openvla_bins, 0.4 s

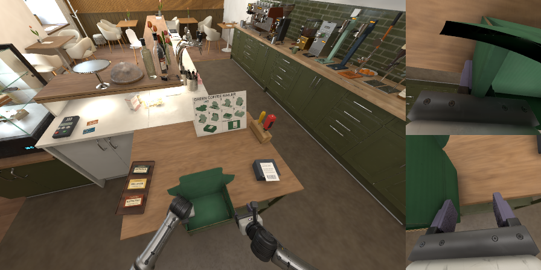R 187 366 658, -19 -18 97, 97 -18 15, 66. L -88 413 693, 1 66 75, 97 -18 15, 9. Base. Head -4 49. Camera 1715, 0 -66 -75

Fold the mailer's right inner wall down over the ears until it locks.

122 96 117 71 139 119 180 128 128 128 128 128 128 1 128 128 128 128 128
